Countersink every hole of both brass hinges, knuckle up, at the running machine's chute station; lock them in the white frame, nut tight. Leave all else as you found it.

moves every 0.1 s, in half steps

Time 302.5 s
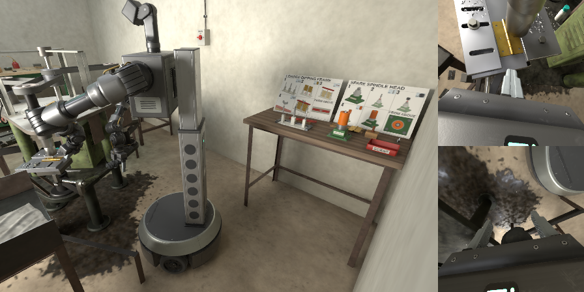C527 R332706571492599488583500445081e344594624 L278662535439576521532500595000e327580462

R502526502e503510486
R502526502
R502528502
R500528502
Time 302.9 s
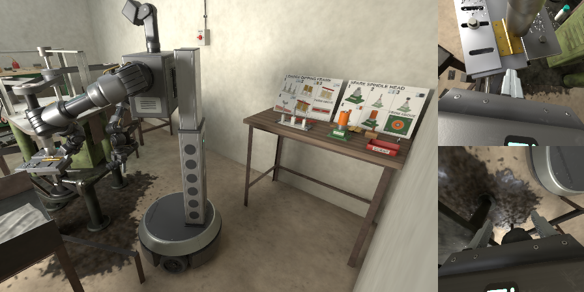C527 R333708571492599488583500444081e344595623 L278662535439576521532500595000e327580462

hold
hold
hold
hold
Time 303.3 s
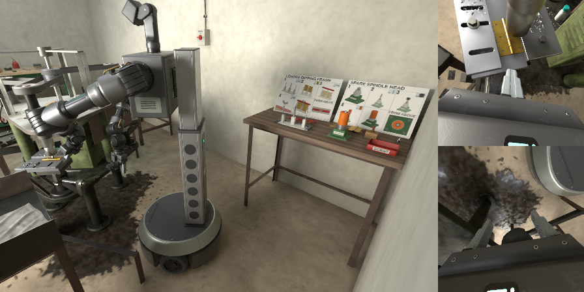C527 R333709571492599488583500444081e344595623 L278662535439576521532500595000e327580462

hold
hold
hold
hold
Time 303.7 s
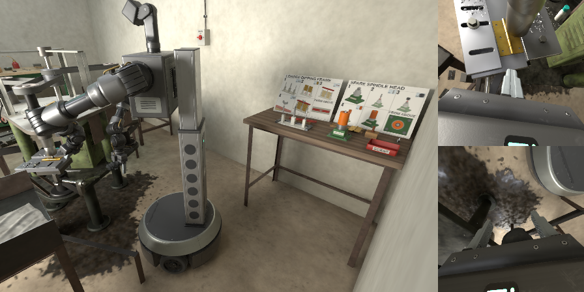C527 R332709571491599488583500444081e344595623 L278662535439576521532500595000e327580462

hold
R502508502
R500498500
R500486500
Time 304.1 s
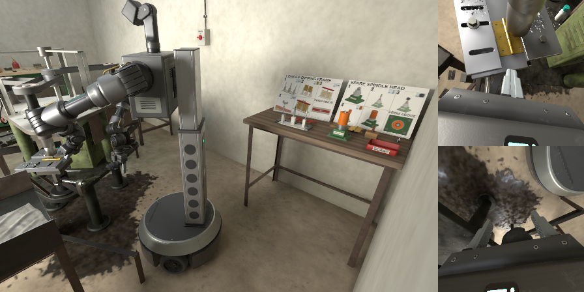C527 R333709571492599488583500444081e344595623 L278662535439576521532500595000e327580461

R500472496
R499452492
R499438488
R496430482e476456500
